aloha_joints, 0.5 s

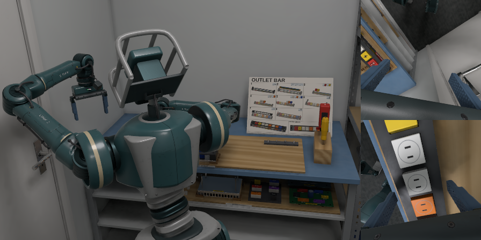R joints 71 51 -72 108 -100 97 8, 438 -225 56, 0 0 -100, 73 -69 0, 92. L joints 128 30 -97 96 -56 99 -114, 404 103 315, 0 0 -100, 0 100 0, 110. Torso joints 382. Base. Camera -1005 458 836, 82 -44 -38, -49 -87 -6
[2.236, 0.525, -1.699, 1.676, -0.977, 1.720, -1.982, 1.00, 1.235, 0.888, -1.254, 1.886, -1.751, 1.687, 0.139, 0.84, 0.382, 0.000, 0.000, 0.000]

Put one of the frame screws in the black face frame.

[2.237, 0.522, -1.698, 1.676, -0.976, 1.720, -1.980, 1.00, 1.263, 0.971, -1.214, 1.932, -1.698, 1.725, 0.105, 0.48, 0.382, 0.000, 0.000, 0.000]
